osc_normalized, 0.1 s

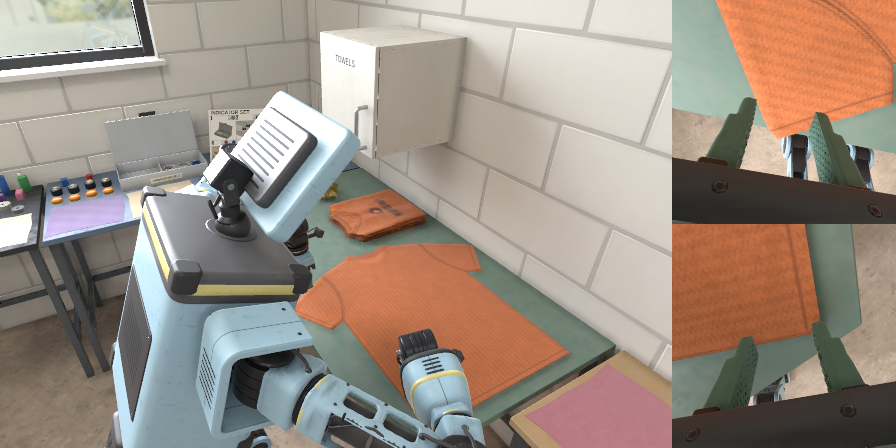R 413 -263 58, 20 0 -98, 0 -100 0, 47. L 343 241 100, 14 0 -99, 0 -100 0, 46. Base. Camera -73 -733 950, 41 75 -52, 88 -48 -1

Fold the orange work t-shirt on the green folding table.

[-0.002, 0.000, -0.028, 0.000, 0.000, 0.000, 0.20, -0.058, -0.043, -0.108, 0.002, 0.018, 0.001, 0.19, 0.000, 0.000, 0.000]
